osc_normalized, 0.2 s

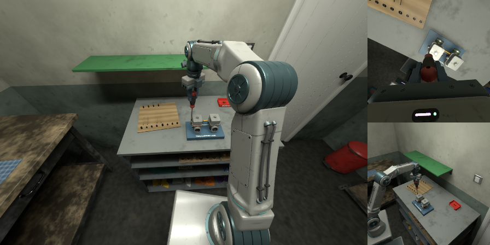R 560 187 292, -1 -1 -100, 71 -71 0, 31. Camera 4 161 672, 69 9 -72, 13 -99 0

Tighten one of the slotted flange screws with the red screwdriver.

[0.004, 0.001, 0.050, -0.001, 0.005, 0.100, 0.59]
